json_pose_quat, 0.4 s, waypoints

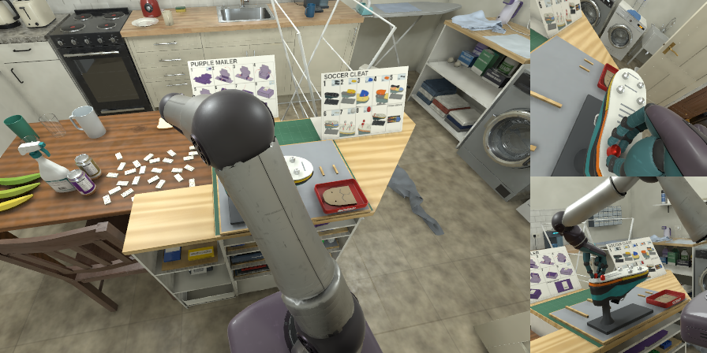R 536 65 230, 1 0 -100, -34 -94 -1, 9, tips 15 33 124, 24 58 126, 6 58 125, -10 43 56, -22 42 50. Base. Camera 16 131 769, 62 -21 -76, -31 -95 0
{"arm": {"position": [0.536, 0.065, 0.230], "rotation": [0.002, -0.985, 0.172, -0.005], "gripper": 0.009, "thumb": [0.015, 0.033, 0.124], "index": [0.024, 0.058, 0.126], "middle": [0.006, 0.058, 0.125], "ring": [-0.010, 0.043, 0.056], "little": [-0.022, 0.042, 0.050]}, "base": [0.000, 0.000, 0.000]}

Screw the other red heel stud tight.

{"arm": {"position": [0.537, 0.066, 0.230], "rotation": [-0.004, -0.895, 0.447, 0.000], "gripper": 0.000, "thumb": [0.019, 0.046, 0.120], "index": [0.023, 0.051, 0.123], "middle": [0.006, 0.053, 0.123], "ring": [-0.010, 0.044, 0.056], "little": [-0.021, 0.042, 0.050]}, "base": [0.000, 0.000, 0.001]}
